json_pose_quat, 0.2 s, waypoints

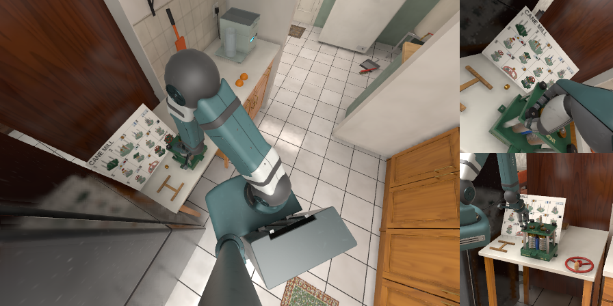R 415 254 184, 6 -4 -100, 77 63 2, 10, tips 15 29 125, 15 66 125, 7 44 65. Base. Camera -2 151 929, 41 -15 -90, -35 -94 0
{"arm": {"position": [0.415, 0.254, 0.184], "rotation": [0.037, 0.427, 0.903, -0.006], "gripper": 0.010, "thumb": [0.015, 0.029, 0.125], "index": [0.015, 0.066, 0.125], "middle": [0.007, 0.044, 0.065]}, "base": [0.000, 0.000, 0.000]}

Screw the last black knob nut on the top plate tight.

{"arm": {"position": [0.416, 0.255, 0.184], "rotation": [0.037, 0.427, 0.904, -0.006], "gripper": 0.000, "thumb": [0.016, 0.041, 0.122], "index": [0.016, 0.057, 0.123], "middle": [0.007, 0.045, 0.063]}}
